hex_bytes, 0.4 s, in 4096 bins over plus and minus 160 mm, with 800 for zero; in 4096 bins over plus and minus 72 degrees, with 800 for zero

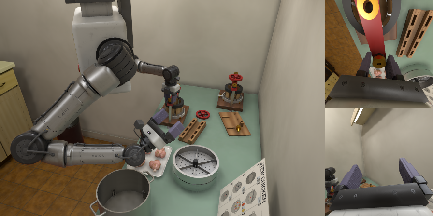R 31 500 698, 73 -49 48, 51 -9 -86, 94. L 48 747 1255, 0 100 0, 80 0 -60, 37. Base. Camera 1757, 0 54 84, 100 0 0

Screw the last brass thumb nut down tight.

8008008008008008000008038077FF8017FF7F9FFF800800800
